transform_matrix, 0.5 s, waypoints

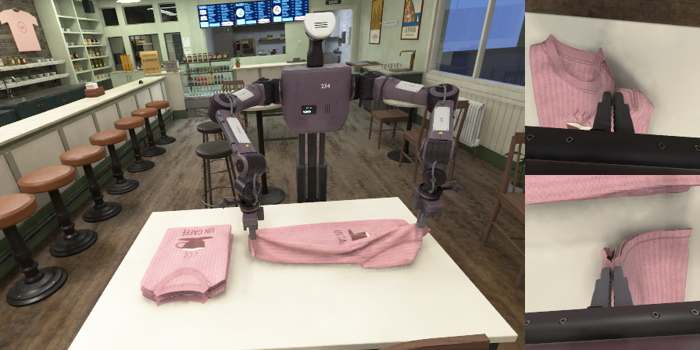R 548 -266 120, -13 0 -99, -99 -6 13, 4. L 505 326 120, -13 -1 -99, 99 6 -13, 3. Base. Camera 1413 -145 752, -91 -8 -42, -5 100 -7
right matrix: 0.061 -0.990 -0.130 0.548 -0.998 -0.061 -0.003 -0.266 -0.005 0.130 -0.992 0.120; gripper: 0.004
left matrix: -0.062 0.990 -0.127 0.505 0.998 0.062 -0.005 0.326 0.003 -0.127 -0.992 0.120; gripper: 0.003
base: 0.000 0.000 0.000

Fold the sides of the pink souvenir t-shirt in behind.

right matrix: 0.062 -0.989 -0.137 0.495 -0.998 -0.062 -0.002 -0.270 -0.006 0.137 -0.991 0.175; gripper: 0.001
left matrix: -0.063 0.989 -0.134 0.454 0.998 0.062 -0.006 0.323 0.002 -0.134 -0.991 0.176; gripper: 0.001
base: 0.000 0.000 0.001
